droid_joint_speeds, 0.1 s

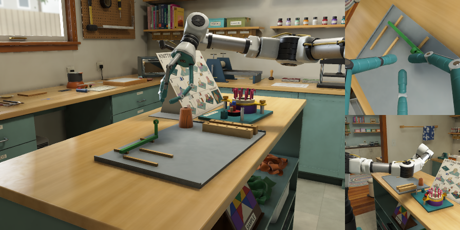R joints 88 45 -74 72 -64 75 -66, 678 -100 140, 10 65 -75, 2 -76 -65, 22, tips 0 -17 200, 15 9 199, -15 9 200. Torso joints 279. Camera 278 780 311, 39 -89 -23, -92 -39 -1

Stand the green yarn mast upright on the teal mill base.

[-0.22, -0.39, 0.03, -0.26, 0.09, -0.32, 0.17, 0.87, 0.000, 0.000, 0.000, 0.000, 0.000, 0.000, 0.000, 0.000, 0.000, 0.000]
